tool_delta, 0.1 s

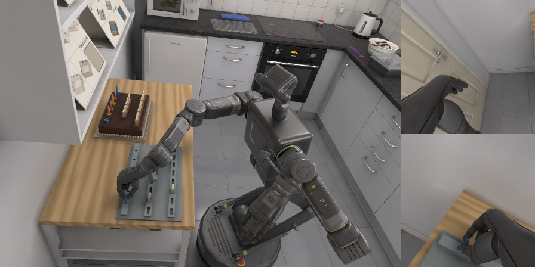R -172 932 696, -9 97 -21, -99 -10 -4, 0, tips 15 37 124, 17 55 125, 6 43 68, -10 41 61, -21 40 55. L 253 741 491, 0 100 1, 75 0 66, 96, tips 15 12 123, 21 -106 124, 4 -106 125, -13 -107 122, -28 -104 102. Base. Camera 999, 8 64 76, 99 -12 0

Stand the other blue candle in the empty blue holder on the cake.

R502502487t501510497i501491497m500500498r500500498l500499499 L500500500 B500500500
